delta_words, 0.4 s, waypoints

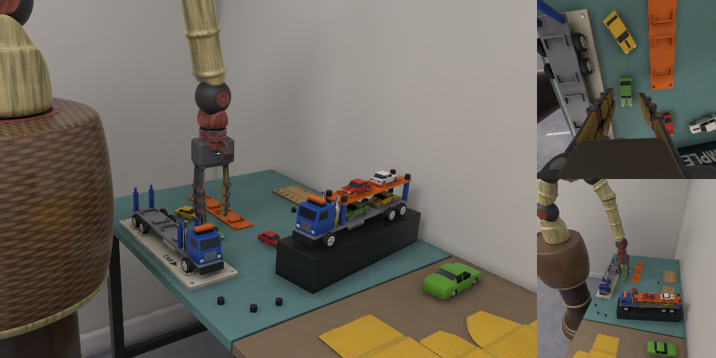R -114 504 1207, 1 100 1, 86 -1 52, 48. Base. Camera 573, 1 33 94, 100 -4 0

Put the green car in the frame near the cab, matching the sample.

R down 45 tipaway 0 B500500500
